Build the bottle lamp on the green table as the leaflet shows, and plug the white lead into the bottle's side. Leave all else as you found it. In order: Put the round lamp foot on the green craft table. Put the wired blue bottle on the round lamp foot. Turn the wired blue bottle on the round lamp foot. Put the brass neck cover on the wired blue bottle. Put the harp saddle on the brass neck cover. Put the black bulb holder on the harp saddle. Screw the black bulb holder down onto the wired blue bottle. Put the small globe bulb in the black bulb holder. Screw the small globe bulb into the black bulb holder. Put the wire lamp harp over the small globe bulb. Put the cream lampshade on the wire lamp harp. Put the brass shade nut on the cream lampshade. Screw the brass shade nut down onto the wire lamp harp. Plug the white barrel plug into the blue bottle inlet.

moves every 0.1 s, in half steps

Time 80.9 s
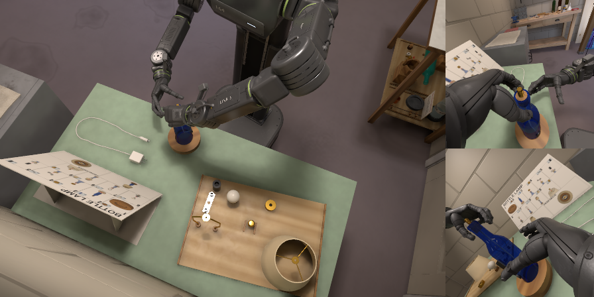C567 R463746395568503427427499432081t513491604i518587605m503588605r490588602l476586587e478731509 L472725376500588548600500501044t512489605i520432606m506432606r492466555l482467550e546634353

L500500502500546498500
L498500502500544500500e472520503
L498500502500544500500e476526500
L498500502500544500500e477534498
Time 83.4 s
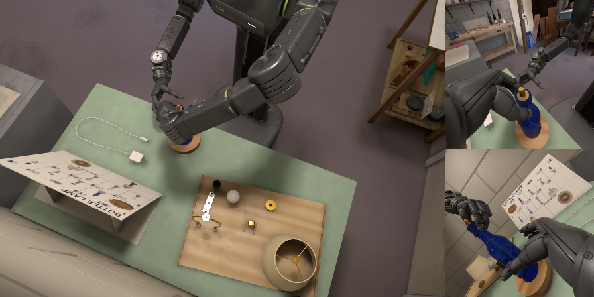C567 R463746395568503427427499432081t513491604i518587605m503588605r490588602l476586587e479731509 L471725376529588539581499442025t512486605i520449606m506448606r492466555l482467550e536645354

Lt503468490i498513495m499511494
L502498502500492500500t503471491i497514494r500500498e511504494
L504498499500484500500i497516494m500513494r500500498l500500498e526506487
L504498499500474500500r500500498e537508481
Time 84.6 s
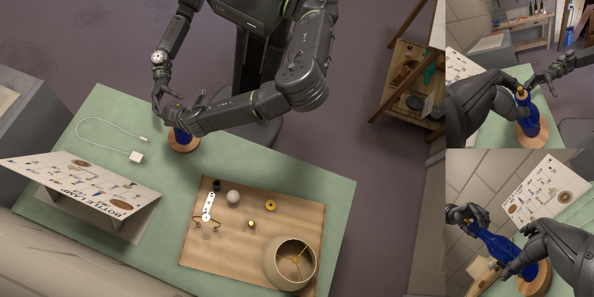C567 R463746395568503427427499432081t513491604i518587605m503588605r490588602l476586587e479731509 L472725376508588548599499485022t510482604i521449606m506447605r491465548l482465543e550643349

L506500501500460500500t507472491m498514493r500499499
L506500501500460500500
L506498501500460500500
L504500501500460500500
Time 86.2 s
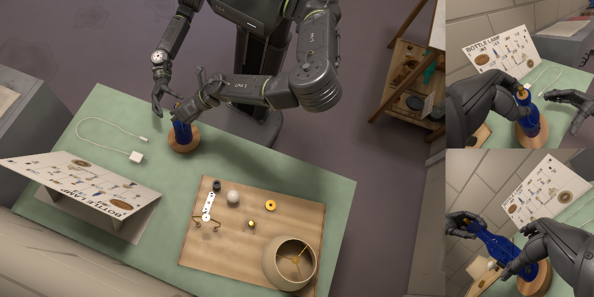C567 R463746394568503427427499432081t513491604i518587605m503588605r490588602l476586587e478731509 L473725376466588534571499571022t512483604i521448606m504448605r492464547l482465543e557643347

L505500505500460500500e502552489
L503500506500460500500e498554490
L503500506500460500500e493556493
L503500506500458500500
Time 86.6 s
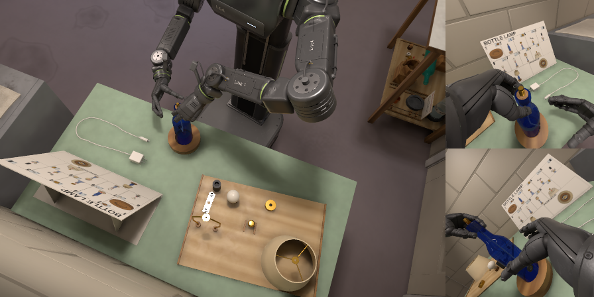C567 R463746395568503427427499432081t513491604i518587605m503588605r490588602l476586587e478731509 L473725376460588527555499584022t513483604i521449606m504448605r492464547l482465543e557652346

L503500506500460500500t505472491i496516494m501512495
L503500506500462500500
L501500506500468500500
L501500504500476500500
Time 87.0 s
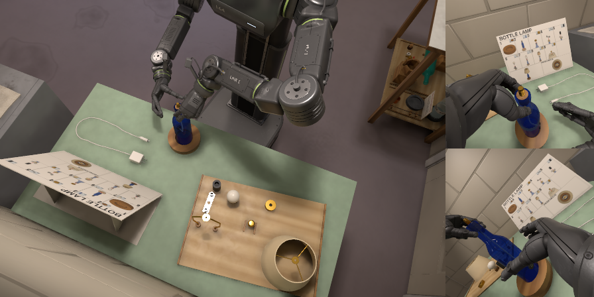C567 R463746395568503427427499432081t513491604i518587605m503588605r490588602l476586587e478731509 L473725376455588516533500595022t512483604i519448606m506448605r492464547l482465543e552657346

hold
hold
hold
hold
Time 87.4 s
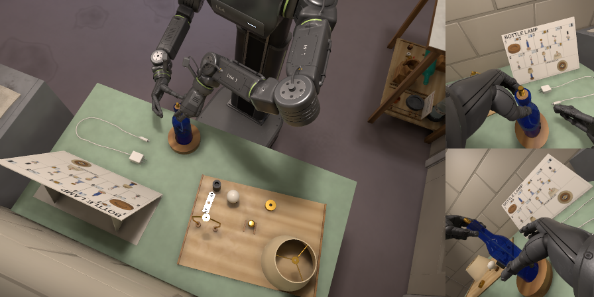C567 R463746395568503427427499432081t513491604i518587605m503588605r490588602l476586587e478731509 L473725376454588513527500596022t513483604i519448606m506448605r492464547l482465543e550658347

Lt502482496i499510497m499508497
Lt500497500i500502500m500501500
Lt500501500i500499500m500499500
Lt500501500i499499500m501498500
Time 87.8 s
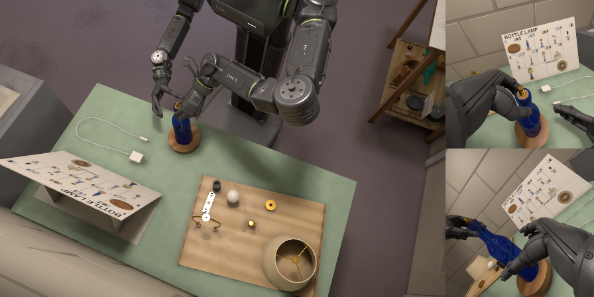C567 R463746395568503427427499432081t513491604i518587605m503588605r490588602l476586587e478731509 L473725376454588513527500596025t513485605i519447606m505447606r492464547l482465543e550658347

Lt500501500i499498500m500498500
Lt500502500i499498500m500497500
Lt500505500i500490499m500490500r500501502l500501502
L502498502t500509499i501485498m500484499r500501503l500501503
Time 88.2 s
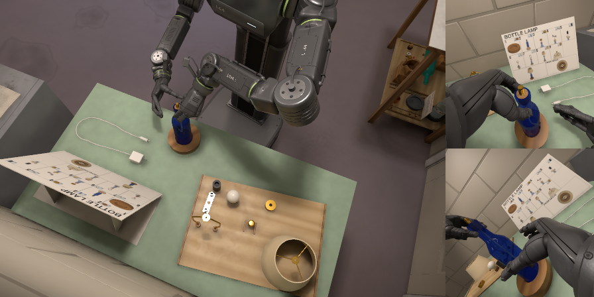C567 R463746395568503427427499432081t513491604i518587605m503588605r490588602l476586587e478731509 L473725376454588513527500596032t513487605i518442606m506442606r492464547l482465543e550658347

Lt500507499i501485498r500502506l501502505
Lt500502500i501492500m500493500r500500504
Li501498500r500500503l500500503
Lr500500502l500500501
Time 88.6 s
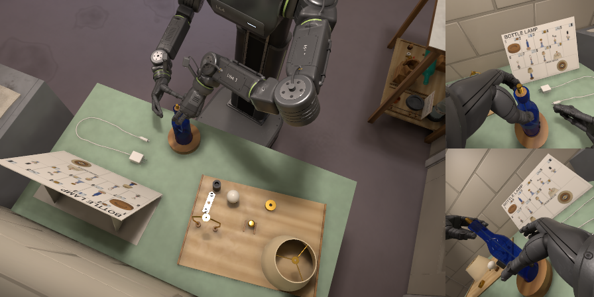C567 R463746395568503427427499432081t513491604i518587605m503588605r490588602l476586587e478731509 L473725376454588513527500596050t512492604i519429605m506430605r492465552l482467548e550658347

L504490501t500499500l500500501
L512468498t500499500i500501500r500500502l500500501
L527448491t500502500i500498500m500498500r500500501e534458496
L545442482500496500500l500500501
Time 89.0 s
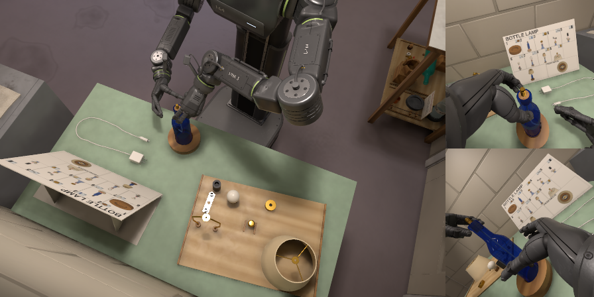C567 R462746395568503427427499432081t513491604i518587605m503588605r490588602l476586587e478731509 L475721376454588513527500596049t512492604i520430605m506430605r492465554l482467549e553655346

L565458468500490500500r500501501
L581494453500482500500
L593530442500476500500e592522491
L600554435500472500500e597534495
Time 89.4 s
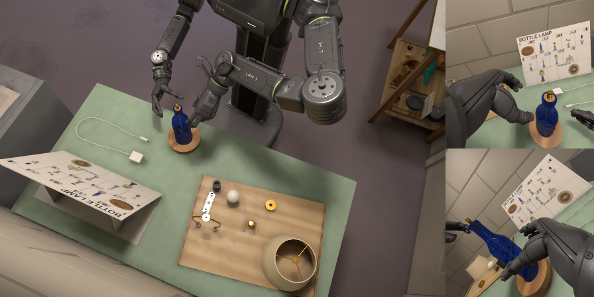C567 R463746395568503427427499432081t513491604i518587605m503588605r490588602l476586587e479731509 L486718369453588510519500598053t512493604i520428605m506428605r492466555l482467550e566653344

L604564432500472500500e598540502
Re498500500 L604568432500470500500e614558510
L604568432500470500500e626574520
L606568432500470500500e628574532
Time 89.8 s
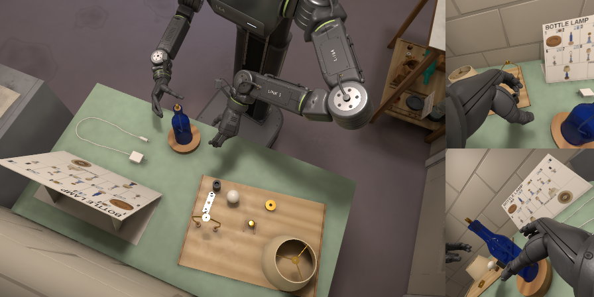C567 R463746394568503427427499432081t513491604i518587605m503588605r490588602l476586587e478731509 L503729357451587502503499600053t512493604i520428605m506428605r492466555l482467550e585662345

L607568430498470500500e619564541
L607568430498470500500e608552547
L605566430498470500500e594538548
L606566432498470500500
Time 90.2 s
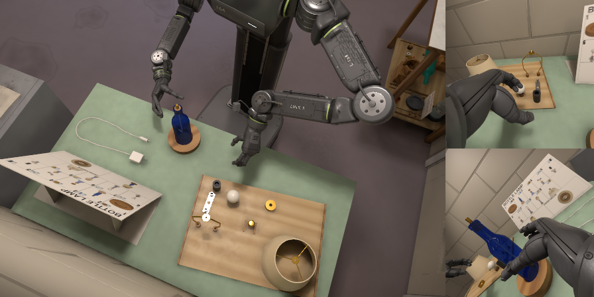C567 R463746394568504427427499432081t513491604i518587605m503588605r490588602l476586587e478731509 L521740345451587494486499599053t512493604i520428605m506428605r492466555l482467550e604671353

L604566432498470500500
L604566432498472500500
L603566430500472500500
L605566430500470500500
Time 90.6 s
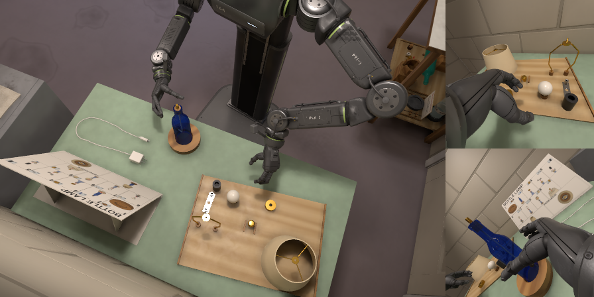C567 R463746394568504427427499432081t513491604i518587605m503588605r490588602l476586587e478731509 L538752332452587485470499595053t512494604i520428605m506428605r492466555l482467550e614673359

L604566432500470500500
L598562435498472498500
L587554443498474498500
L567542455498480498500
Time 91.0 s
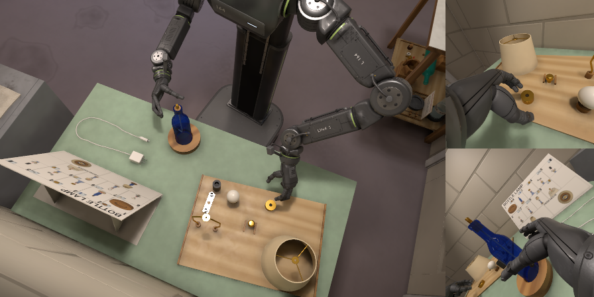C567 R463746394568504427427499432081t513491604i518587605m503588605r490588602l476586587e478731509 L554763321455587478455500589053t512494604i520428605m506428605r492466555l482467550e617675362

L548528471500486500500e505512507
L526514485
hold
hold
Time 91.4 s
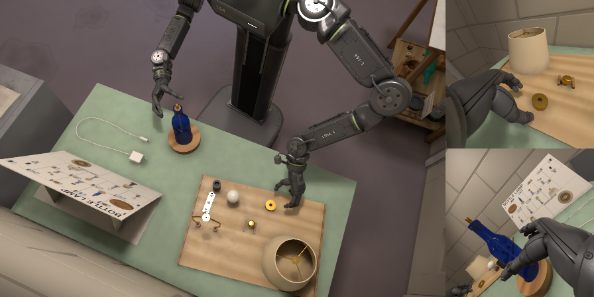C567 R463746394568504427427499432081t513491604i518587605m503588605r490588602l476586587e478731509 L561766317457587475450499586053t512494604i520428605m506428605r492466555l482467550e618676363

hold
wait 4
L497498505
hold
hold
